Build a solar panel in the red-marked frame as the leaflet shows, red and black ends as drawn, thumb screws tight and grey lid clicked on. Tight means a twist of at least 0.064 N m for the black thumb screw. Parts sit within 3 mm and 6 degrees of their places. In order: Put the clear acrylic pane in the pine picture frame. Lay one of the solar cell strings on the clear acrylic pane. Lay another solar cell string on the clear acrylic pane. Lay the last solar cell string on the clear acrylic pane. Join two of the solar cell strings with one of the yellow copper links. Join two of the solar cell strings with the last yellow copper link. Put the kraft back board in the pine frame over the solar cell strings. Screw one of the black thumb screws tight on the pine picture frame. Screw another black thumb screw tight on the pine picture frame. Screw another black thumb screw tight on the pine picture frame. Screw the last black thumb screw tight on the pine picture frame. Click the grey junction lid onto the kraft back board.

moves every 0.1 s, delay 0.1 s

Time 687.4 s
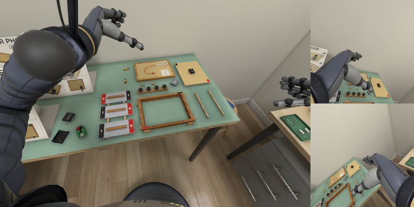C551 R591567316429541558563498578096t515488623i521606624m504606625r487607622l472604602e610609215 L480536343569545556547531417096t515512623i521394624m504394625r487393622l472396602e395571304

hold
Lm500502500
Li498500500m500519499r500511501l500502501
Li496500500m500544485r500542494l502524507
Li495500500m502554462r502563467l506554496
Lm502539457r503549448l507560468
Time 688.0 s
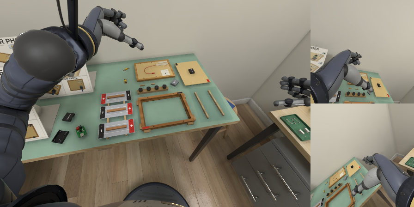C551 R591567316429541558563498578096t515488623i521606624m504606625r487607622l472604602e610609215 L480536343569545556547531417085t515512623i518395624m504430616r487425619l473413608e395571304

Li498500500m502516471r502521458l505536455
Ll501510466
Lm500501494l500499485
Lm500500495r500500498l500499496
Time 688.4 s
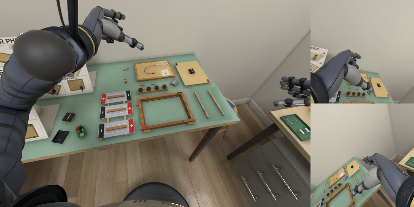C551 R591567316429541558563498578096t515488623i521606624m504606625r487607622l472604602e610609215 L480536343569545556547531417071t515512623i515395624m506457579r490461570l479462564e395571304

Rm500498500 Lr500500498l500499497
Ri498500500m500481499r500489501l500498501 Lr500500498
Ri496500500m500456485r500458494l502476507 Lr500500498
Ri495500500m502446462r502437467l506446496 Ll501500500
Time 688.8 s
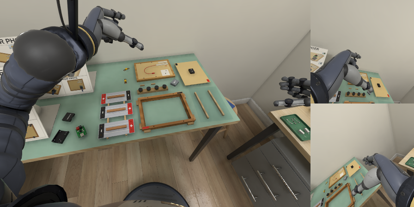C551 R591567316429541558563499578096t515488623i520606624m504592625r487598623l472602604e610609215 L480536343569545556547531417072t515512623i515394624m506456574r490461568l478461560e395571304

Rm502461457r503451448l507440468 Lr500499499
Ri498500500m502484471l505464455 Lr500499499
Rl501490466
Rm500499494l500501485
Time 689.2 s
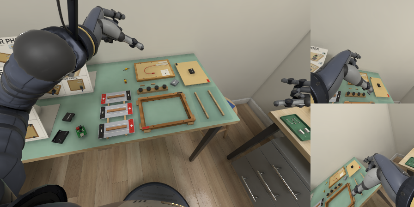C551 R591567316430541558563499578071t515488623i516605624m506544580r490539572l479537569e610609215 L480536343569545556547531417072t515512623i515394624m506456574r490460567l479461560e395571304

Rt500501500i500499500m500500495r500501495 Lt500499500i500501500
R499502502500498498500t500509501i500491501l500501497 L500503504501502501500t500491502i500509502
R497505506501496496500t500514501i500488501 L501509510502506504500t500487501i500512501
R494508510501494494500t500514499i500485495 L500515515503510506500t500486499i500515496
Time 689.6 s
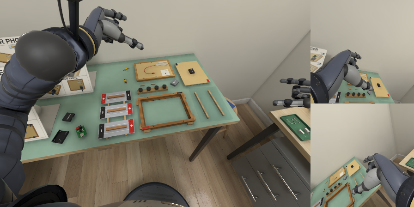C551 R591568317429543556561497579062t515494624i515599625m506543574r490540566l478539560e610609216 L481538344570545555545532417063t515507624i515401625m506456574r490460566l479461560e394572303

R491511512501492491500t500512493i500486489 L499519518504513508500t500489494i500512491
R487512512501490490500t500513485i500487484 L497521517505515508500t500489488i501513483
R482512509501490490500t501510485i501490488 L496521514505516508500t501489485i501511487
R479512507502491490500t500504491i500497494 L496521505505515509500t501490488i500503492
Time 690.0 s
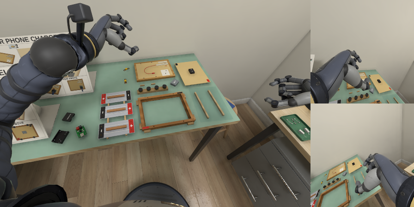C551 R586573321428551548549489586033t516513613i516579611m506544574r490540566l478539559e612607218 L480546351574551544523541412035t516489616i516421611m506456574r490460566l479461560e385575293

R478513507502491490500i500502500 L497521495505515509500t500495493i500502498
R477512507501490490500t500507497i501495498m500500499r500500499l501500499 L498521491505515509500t499500500i500503499
R476512507501490491500t500503499i500498500m501500500r499500500l501500500 L498521494505515509500t500499499i500502500
R475513508501490491500t501506498i501495498m500500499r500500499 L499522499505516509500
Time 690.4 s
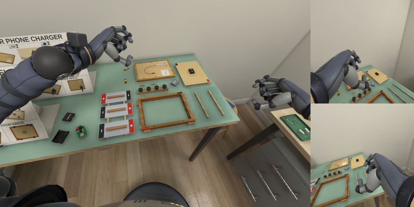C551 R576579324431561539534480592026t516518607i516574607m506544574r490540566l479539559e615605220 L479556349575559531497549413027t516483607i516425607m506456574r490460566l479461560e376573283

R475513508501490490500t500499500i500501501m500500501r500500501 L499521503505516508500
R474512507501490490500t500499500 L498521506505515508500
R473512507502491490500 L498521507505515509500
R472512506502491490500 L499521507505515509500
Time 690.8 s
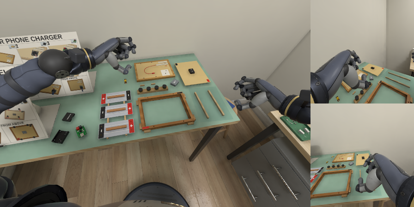C551 R565585327435570530516475595025t516519606i517574608m506543574r490540566l479539559e618602226 L479566350572567518471553421025t517481606i516425607m506456574r490460566l479461560e372567279

R471513505501490491500 L499521507505515509500e503494508
R470513504501490491500 L500521506505515509500e506501510
R470512504502490490500 L500521506505515509500e509510511
R469512503502490490500 L500521506505515509500
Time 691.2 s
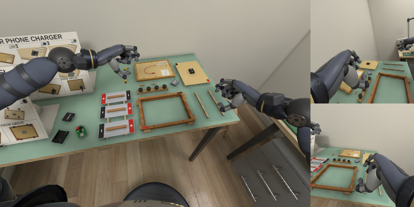C551 R553591329442579522498472596025t516519606i516575608m506544575r490540566l479539559e618602235 L478575353565575508447553434025t517481606i516425607m506456574r490460566l479461560e373565282

R468512501501491490500 L500521506506516509500
R468513500501491491500 L500521505506516509500
R468512498501490491500 L500521505505515509500
R468512496501490490500 L500521505505515510500
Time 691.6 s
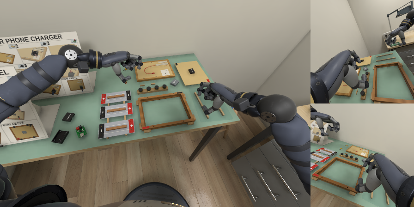C551 R539597329452586516480471594025t516519606i516575608m506544575r490540566l479539559e615604246 L478585355556583500427549453025t517481606i516425607m506456574r490460566l479461560e379571288

R468512495502490490500 L500521506505515510500
R469513494502490491500 L500521506505515509500
R470513492501490490500 L500521505505515509500
R471513490501490490500 L500521505505515509500
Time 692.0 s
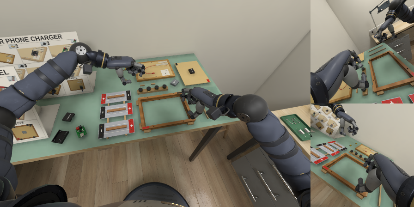C551 R526602326463592512462474589025t516519606i516575608m506544575r490540566l479539559e608606256 L477594357543590495412541475025t517481606i516425607m506456574r490460566l479461560e386575294

R472513489501490490500 L500521506505515509500
R473513488501491491500 L500521505505515509500
R475512487502491491500 L501521505505515509500
R475512489502490490500 L501521505505515510500e518496515
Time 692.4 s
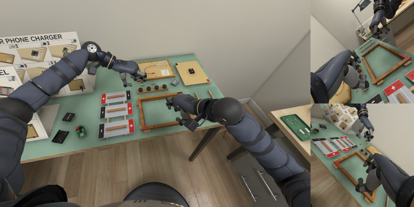C551 R514608321476597509446479582025t516519606i516575608m506544575r490540566l479539559e601608264 L477604359529595493404529498025t517481606i516425607m506457574r490460566l479461560e394576301

R474513495501490490500 L501521505505514510500
R477512500501491492500 L500519505505512508500
R482509500501493494500 L500515503504510506500
R488505500500496496500 L500509502502507504500
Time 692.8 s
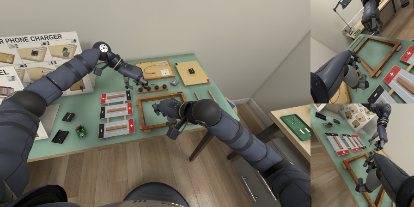C551 R504614319488599509433485573025t516519606i517575608m506544575r490540566l479539559e593609272 L476613361516599496403516519025t517481606i516425607m506456574r490460566l479461560e401575307

R493503500500497497500 L500505501501504503500
R496502500 L500503501501502502500
hold
R500500499500500500500
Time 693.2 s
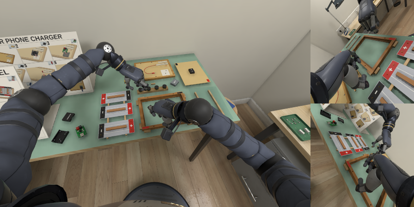C551 R501615319491599509430488570025t516519606i517575608m506544575r490540566l479539559e589609275 L476615362512599497404512525025t517481606i516425607m506456574r490460566l479461560e404575309

L500500499
hold
B500500494
B500500480
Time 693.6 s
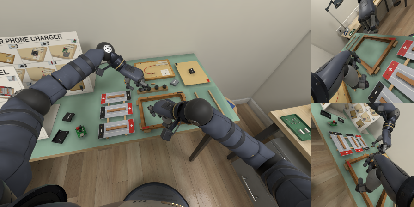C551 R502615319491599509430488570025t516519606i517575608m506544575r490540566l479539559e589609275 L476615362512599497404512525025t517481606i516425607m506457574r490460566l479461560e404575309

R501500500 L501500500 B500500462
L503500500500501500500 B500500448
B500500440
R501500500 L502499500 B500500440
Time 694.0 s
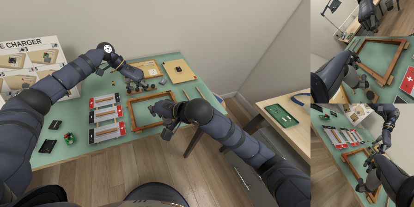C551 R502615319491599509430488570025t516519606i517575608m506544575r490540566l479539559e588609277 L476615362512599497404512526025t517481606i516425607m506457574r490460566l479461560e402575307

B500500447
B500500461
L498500500 B500500479
B505500489
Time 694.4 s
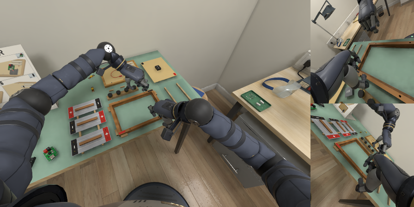C551 R502615319491599509430488570025t516519606i516575608m506544575r490540566l479539559e589609276 L476615362512599497404512526025t517481606i516425607m506457574r490460566l479461560e404575308

R498500500 L497500500 B517500482
L500501501 B532499464
B544498448
R504502504 L505503504 B552497440
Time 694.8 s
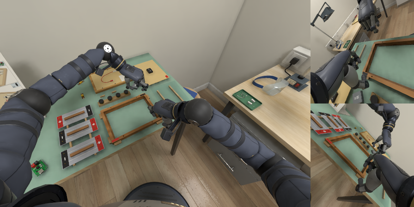C551 R502615320492599509430488570025t516519606i517575608m506544575r490540566l479539559e590609276 L477615362512599497404513526025t517481606i516425607m506457574r490460566l479461560e405575310

B553497440
R501499499 B547498446
B536498459
B521499475
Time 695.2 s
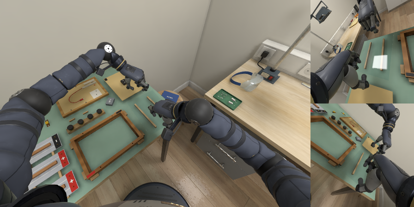C552 R502615319491599508430488570025t516519606i517575608m506544575r490540566l479539559e589609274 L476616362512599496404512526025t517481606i516425607m506457574r490460566l479461560e404575308

R499499497 L498498497
R497498496
hold
hold
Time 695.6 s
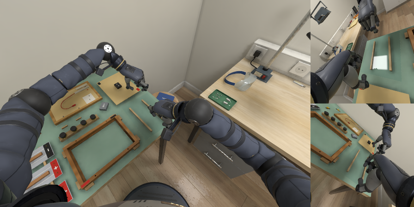C551 R502615320491599509430488570025t516519606i517575608m506544575r490540566l479539559e590609276 L476615362512599497404512526025t517481606i516425607m506457574r490460566l479461560e405575310

L501501502
hold
hold
hold
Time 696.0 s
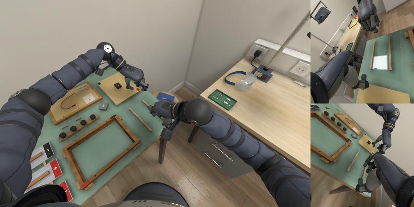C551 R501615319491599508430488570025t516519606i517575608m506544575r490540566l479539559e589609275 L476615362512599497404512526025t517481606i516425607m506457574r490460566l479461560e404575309

hold
hold
R501507497 L500508498
R502515493 L499516496
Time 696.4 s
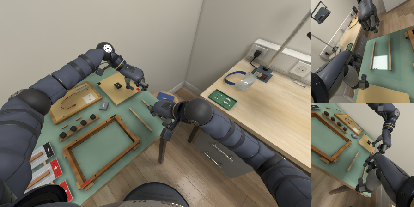C551 R501615319491599509430488570025t516519606i517575608m506544575r490540566l479539559e589609275 L476615362512599497404512526025t517481606i516425607m506457574r490460566l479461560e404575309

R502523491 L499523494
R502527491 L499526495500499500500
R502524494 L500524497
R501518498 L500518499
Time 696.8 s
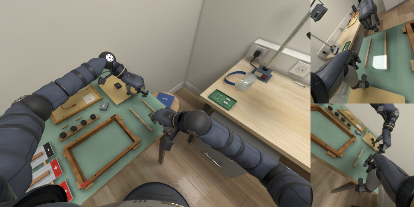C551 R502625316491599508430488570025t516519606i517575608m506544575r490540566l479539559e592612268 L476626360512599497404512525025t517481606i516425607m506457574r490460566l479461560e404580307

R500512499 L500512499
R500508499 L500507500
R500504500 L500503500t501500500
hold
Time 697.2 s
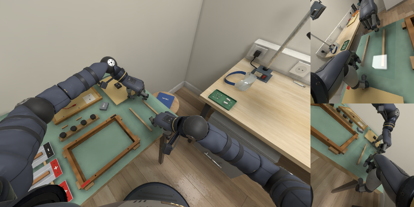C551 R503630315491599509430488570025t516519606i517575608m506544575r490540566l479539559e593614265 L476630360512599497404512525025t517481606i516425607m506457574r490460566l479461560e404582306

hold
hold
L501502498
Ri499501499 L502502497t500500501
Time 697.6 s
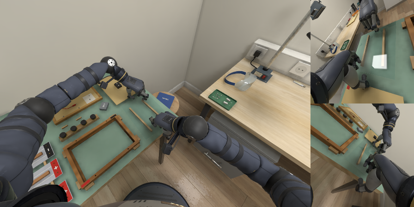C551 R503630316491599509430488570025t516519606i517575608m506544575r490540566l479539559e593614264 L476630360511599497404512525025t517481606i516425607m506457574r490460566l479461560e404582306

L503502496
R500500501 L503501495t499500500
L503501495t499500500
R499500502 L503500496t499500500
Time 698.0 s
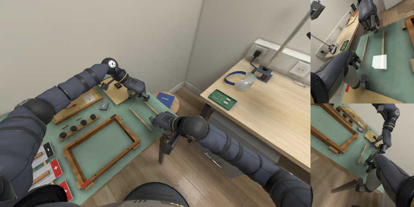C551 R503630316491599509430488570026t516519606i516576607m506544575r490540566l479539559e593614264 L477630358511599497404512525025t517481607i516425607m506457574r490460566l479461560e404582306

R498500502 L503500496
R498499503 L502500497
R498499503 L502500498
R497500503
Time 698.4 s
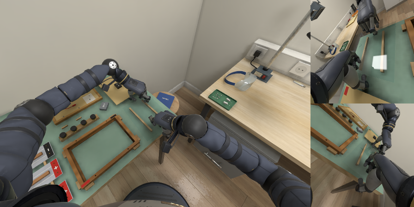C551 R502630317491599509430488570026t516519606i516576607m506544575r490540566l479539559e592614265 L478631357512599497404512525025t516481607i516425607m506457574r490460566l479461560e404583305

R497500503 L502500497
R498500503 L502499496
R498500503i500500501 L502500497
R498500503 L503500497
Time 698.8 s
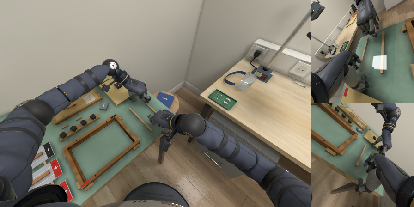C551 R501630318491599508430488570027t516518607i516576607m506544575r490540566l479539559e591614266 L479630356512599497404512525026t515482607i516425607m506457574r490460566l479461560e403583305

Lt502500499
Lt503499499
Rt499502500 Lt504499499
Rt499503499
hold
Lt504498499
Rt499503499 Lt505498499
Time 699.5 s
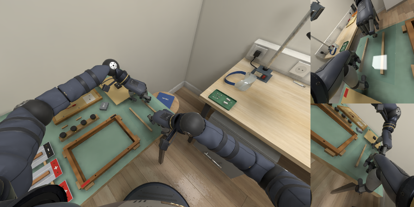C551 R501630318491599508430488570027t517517607i516576608m506544575r490540566l479539559e591614267 L479630356512599497404512525026t515482606i516425607m506457574r490460566l479461560e403583305

R499498502t499504499 L502498497
R498494503 L503494496
R499488503500499500500 L503488496e496493501
R500482503 L503483496500499500500
R503479502501496501500t498505498 L503480494500496500500t504497499
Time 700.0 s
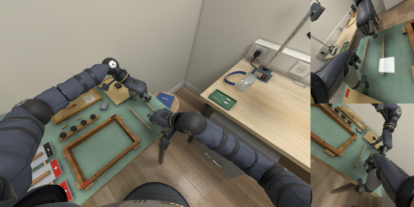C551 R501628318492599508429488570028t517517607i516576608m506544575r490540566l479539559e590613268 L479628355512599497404512525026t516482607i516425607m506457574r490460566l479461560e403582305

R507479502501493501500 L503481492499493500500
R511485502500491500500 L503486490499491500500
R512492502500490500500t498506497 L503492488500489499500t504497498
R512496503500489501500 L503497487500488499500t504496498
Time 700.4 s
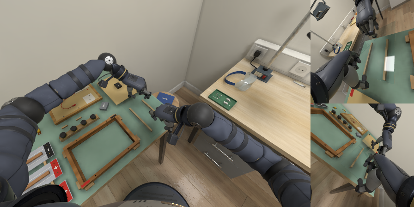C551 R504621318491599507423488563028t516517607i516576608m506544575r490540566l479539559e594609271 L479620354511599498402512517027t516483607i516425607m506457574r490460566l479461560e398579304

R512498503500488501500 L503499487500488500500
R512498503501488500500 L504500486499489500500
R512498504501489500500t498505497 L505499486499489499500
R511499504500489501500 L506499486500488499500
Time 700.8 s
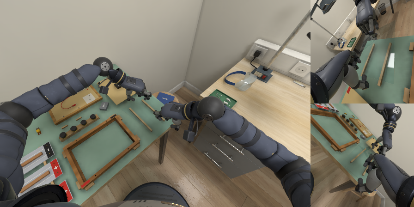C551 R510620319490599506414488549026t517518607i516576608m506544575r490540566l479539559e602604270 L479620349511599500401511500026t516482607i516425607m506457574r490460566l479461560e392579299

R510499503500488501500 L506500486500488499500t504496497
R509498503500488501500t499505497 L506500485500488499500
R509498504500489500500t499505496 L506499485500488500500
R509498504500489501500 L507499484499488500500e492495494
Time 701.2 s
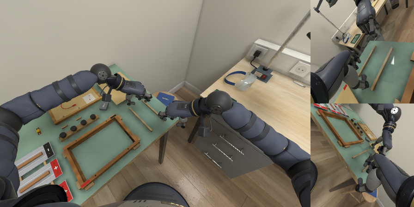C551 R515620319489599504407488534026t517518607i516576608m506544575r490540566l479539559e607600270 L480620345512599503402512483026t516482607i516425607m506457574r490460566l479461560e387578294

R509499504500488501500 L508499484499488499500
R508499504500488501500t497505496 L508499485500489499500
R507499503500489500500 L508500485500489499500
R506498503500489500500t497504497 L508499484500488499500
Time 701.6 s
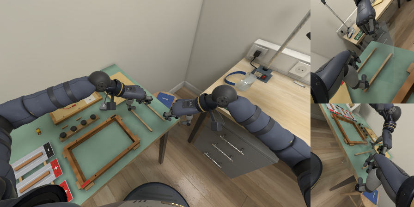C551 R521620321488599502402488517025t518519606i516576608m506544575r490540566l479539559e609597270 L481620340511599504406511467025t516481607i516425607m506457574r490460566l479461560e384577292

R506498503500488501500 L509499484500488500500t505497497
R504499503500490501500t498503497 L509499487500490500500
R502499502500492500500t499503497 L508498490500492499500
R500499501500494500500 L507498492500494499500
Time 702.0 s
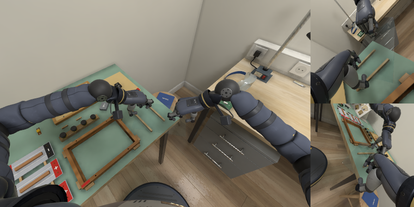C551 R525620322488599500401488502025t517519606i516576608m506544575r490540566l479539559e609595272 L483620334510599506413511452025t517481606i516425607m506457574r490460566l479461560e383578289

R498499501500496501500 L506498493500496499500
Rt499503497 L506498496500497499500
Lt504498497
hold
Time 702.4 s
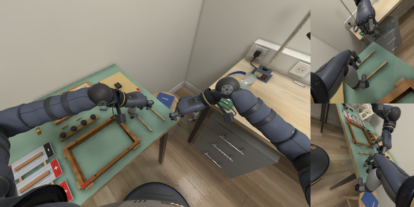C551 R526620323488599500401488496026t518519606i516576608m506544575r490540566l479539559e609595273 L483620332510599506416512447025t517481606i516425607m506457574r490460566l479461560e383579289

Rt499503497
L505498498
R496495499t499502497 L505495498
R496489499e498491503 L505489498t504499498e502491503
R495482499e498483503 L505482498e502483502
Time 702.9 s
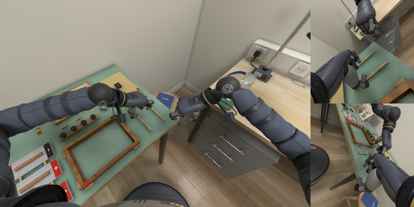C551 R526619322488599500401488496026t519519606i516576608m506544575r490540566l479539559e609595273 L483619332510599506416512447025t517481606i516425607m506457574r490460566l479461560e383580289

R495477499e497479503 L505476499e503480502
R496473499e497478504 L504472498e503479503
R496475500e498479504 L504474498e502480503
R496480500e498481503 L504479499e502483502
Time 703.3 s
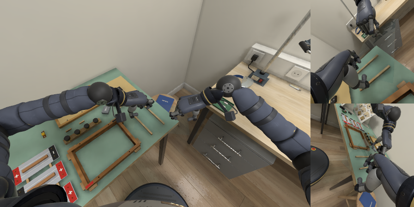C551 R526618323488599500401488496026t519518606i516576608m506544575r490540566l479539559e609595273 L483618332510599506416512447026t517482606i516425607m506457574r490460566l479461560e383580289

R496481499e497482502 L504481499e503484502
R496481499t498502497e497482502 L504481499e503483502
R496480499e497481502 L504480499e503482502
R496480500e497480502 L504479499e503482502
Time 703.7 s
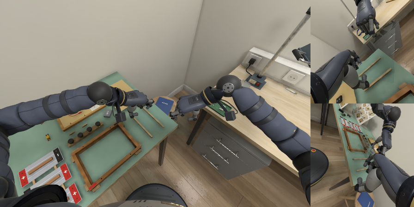C551 R526618322488599500401488496026t519518606i516576608m506544575r490540566l479539559e609595273 L483618332510599506416512447026t517482606i516425607m506457574r490460566l479461560e383579289

R496478500e497480503 L504478499e502481502
R495480499e497481502 L504480498e502482502
R495480499e497481502 L504480498e502482502
R496480499t497502497e497481502 L504480499e503482502
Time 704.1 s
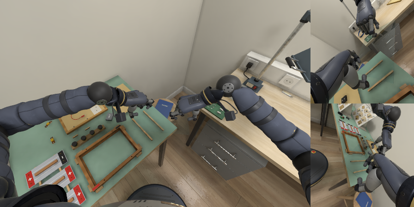C551 R526618322488599500401488496026t519518606i516576608m506544575r490540566l479539559e609594273 L483618332510599506416512447026t517482606i516425607m506457574r490460566l479461560e383578289

R496481499e497481502 L505481499e503483501
R496486500e497483501 L505486499e503485501
R496493500 L504493498
L504498498
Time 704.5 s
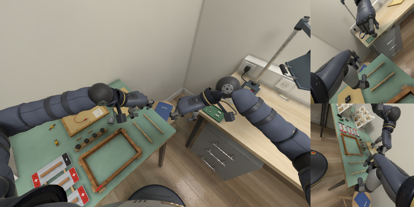C551 R526620323488599500401488496026t518518606i516576608m506544575r490540566l479539559e609595273 L484620332510599506416512447026t517482606i516425607m506457574r490460566l479461560e383580289

hold
Rt499502498
hold
hold
B500500504
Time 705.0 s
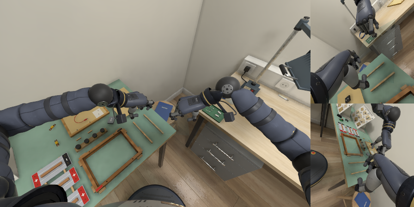C551 R526620323488599500401488496026t518518606i516576608m506544575r490540566l479539559e609594273 L483620332510599506416512447026t517482606i516425607m506457574r490460566l479461560e383579289

B500500513
R495499499 B500500525
L503498499 B500500536
R494499499500499500500 L502498499 B500500546
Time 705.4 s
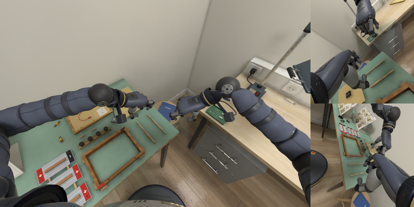C551 R526620323488599500401488496027t518518606i516576608m506544575r490540566l479539559e609594273 L483620332510599506416511447026t517482606i516425607m506457574r490460566l479461560e383579289

R494499499 B500500555
B500500562
L503498498 B501500568
R495499499t499503497 B501500573
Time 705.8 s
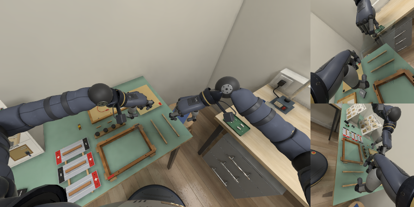C551 R526620323488599500401488495027t518518606i516576608m506544575r490540566l479539559e609594273 L483620332510599506416512447026t517482606i516425607m506457574r490460566l479461560e383579289

B501500578
B501500579
B501500579
B501500578
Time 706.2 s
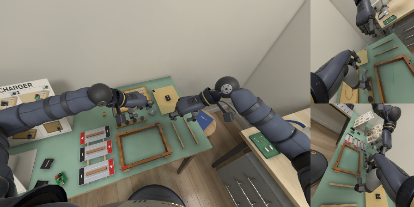C551 R526620323488599500401488495026t519518606i516576608m506544575r490540566l479539559e611594269 L483620332510599506416512447026t517482606i516425607m506457574r490460566l479461560e385579292

B501500574
B501500569
B501500563
B501499556
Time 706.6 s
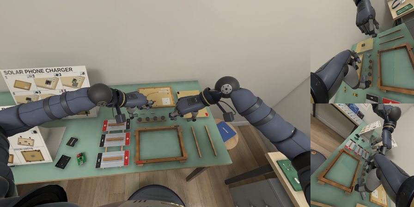C551 R526620323488599500401488495026t519518606i516576608m506544575r490540566l479539559e610594270 L483620332510599506416512447026t517482606i516425607m506457574r490460566l479461560e385579291

B501499547
R497499499 B501499538
L506498499 B501499527
Rt498503498 B501499516
